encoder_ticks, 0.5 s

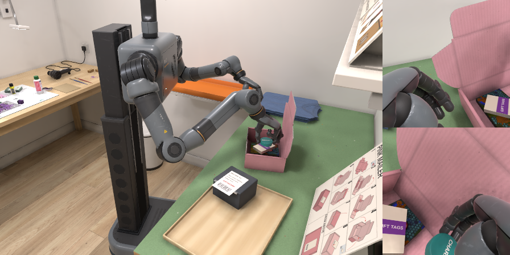R joints 22 19 -35 112 11 -84 32, 557 -55 115, 0 -1 -100, 96 26 0, 44, tips 16 13 123, 26 73 125, 6 74 125, -13 42 57. L joints -7 45 -11 140 35 -65 47, 480 184 171, 9 -41 -91, -100 1 -10, 26, tips 17 -25 124, 25 -68 125, 6 -68 125, -13 -40 67. Torso joints 677. Base. Camera 461 -1123 741, -18 86 -49, 98 21 1
2297,2268,1645,3318,2168,1095,2414,44,16,13,123,26,73,125,6,74,125,-13,42,57,1965,2560,1928,3637,2449,1310,2586,26,17,-25,124,25,-68,125,6,-68,125,-13,-40,67,677,0,0,2048

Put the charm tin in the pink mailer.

2253,2262,1607,3218,2124,1229,2422,30,18,34,120,25,63,123,6,64,122,-13,41,58,1965,2560,1929,3637,2449,1311,2585,26,17,-25,124,25,-68,125,6,-68,125,-13,-40,67,677,0,0,2048
